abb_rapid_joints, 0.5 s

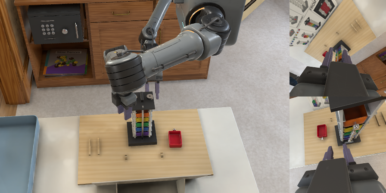R joints -1 45 -60 116 -33 -28 14, 180 -26 154, 1 64 -77, 100 -2 0, 34. L joints 101 39 -129 130 -59 -14 -151, 318 195 300, 0 0 -100, 55 -83 0, 32. Torso joints 677. Base. Camera 352 1223 1449, -8 -69 -72, -100 9 1
T_ROB_R: MoveAbsJ [-0.7,44.6,-60.0,116.3,-32.8,-28.3,14.5], vmax, fine, tool0;
T_ROB_R: g_MoveTo 34.0;
T_ROB_L: MoveAbsJ [100.9,38.5,-129.3,130.4,-59.1,-13.5,-151.2], vmax, fine, tool0;
T_ROB_L: g_MoveTo 31.9;
Set_torso [676.7];
Set_base [0.0,0.0,0.0];

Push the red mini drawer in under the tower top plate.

T_ROB_R: MoveAbsJ [-8.3,32.1,-69.6,107.3,-13.2,-34.2,-1.0], vmax, fine, tool0;
T_ROB_R: g_MoveTo 71.0;
T_ROB_L: MoveAbsJ [100.9,38.5,-129.3,130.4,-59.1,-13.6,-151.2], vmax, fine, tool0;
Set_base [0.0,0.1,0.0];
